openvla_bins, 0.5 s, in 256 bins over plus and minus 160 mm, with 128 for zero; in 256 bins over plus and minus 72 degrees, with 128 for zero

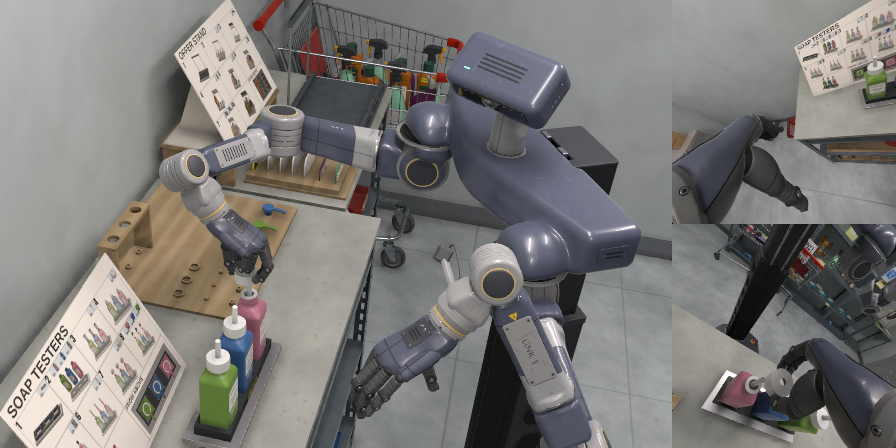R -170 91 1660, -6 82 57, 96 21 -20, 34, tips 14 20 124, 23 70 125, 6 69 125, -10 42 56, -22 42 51. L 85 240 1251, -6 82 57, 95 -12 27, 96, tips 15 12 123, 21 -106 124, 4 -106 125, -13 -107 122, -28 -104 102. Base. Camera 1286, 6 -82 -57

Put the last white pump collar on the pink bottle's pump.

131 136 152 128 128 128 52 128 128 128 128 128 128 128 128 128 128 128 128 128 128 128 128 128 128 128 128 128 255 128 128 128 128 128 128 128 128 128 128 128 128 128 128 128 128 128 128
